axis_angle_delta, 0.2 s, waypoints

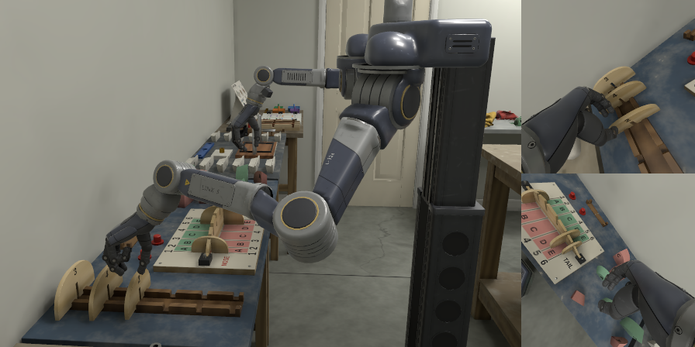R 413 -458 202, -24 -8 -97, 91 33 -26, 27, tips 15 26 125, 23 68 126, 7 68 126, -10 40 66, -21 39 60. L 595 225 83, 0 0 -100, -100 0 0, 26, tips 15 -26 124, 24 -67 125, 6 -67 125, -10 -40 66, -21 -39 59. Base. Camera 238 1115 553, 8 -96 -27, -100 -9 -1

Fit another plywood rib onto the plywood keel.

right position: 0.0 0.0 0.0; gripper: 2.7; thumb: 0.0 0.1 0.0; index: 0.0 0.0 0.0; middle: 0.0 0.0 0.0; ring: 0.0 0.0 0.0; little: 0.0 0.0 0.0
left position: 0.0 0.0 0.0; rotation: 0.72 0.10 -0.68 0.2; gripper: 2.6; thumb: 0.0 0.0 0.0; index: 0.0 0.0 0.0; middle: 0.0 0.0 0.0; ring: -0.1 0.0 0.0; little: -0.1 0.0 0.0
base: 0.0 0.0 0.0
